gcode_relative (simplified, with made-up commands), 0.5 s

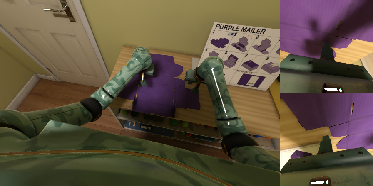R 538 -197 40, 33 0 -94, 0 100 0, 0. L 533 78 39, 34 0 -94, -2 100 -1, 0. Base. Camera 124 13 571, 47 10 -88, 21 -98 0

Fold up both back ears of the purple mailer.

T1 G91 G1 X3.7 Y4.4 Z-22.5
T2 G91 G1 X-0.4 Y0.1 Z-23.4
